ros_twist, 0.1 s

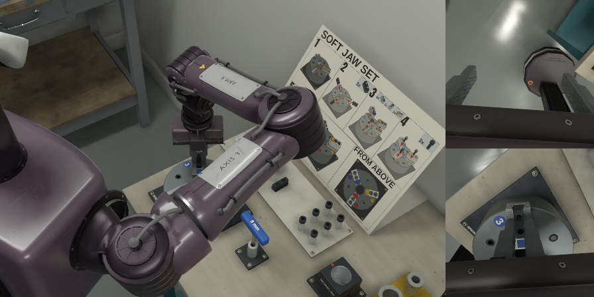R 468 -58 965, 0 0 -100, 54 -84 0, 11. L 495 347 1214, 0 0 -100, 0 -100 0, 110. Base. Camera -191 -500 1973, 55 31 -78, 51 -86 1

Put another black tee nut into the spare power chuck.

right_twist: {linear: {x: -0.004, y: -0.007, z: 0.000}, angular: {x: 0.00, y: 0.00, z: 0.00}}
right_gripper: {position: 0.000}
left_twist: {linear: {x: 0.000, y: 0.000, z: 0.000}, angular: {x: 0.00, y: 0.00, z: 0.00}}
left_gripper: {position: 0.110}
cmd_vel: {linear: {x: 0.000, y: 0.000}, angular: {z: 0.00}}
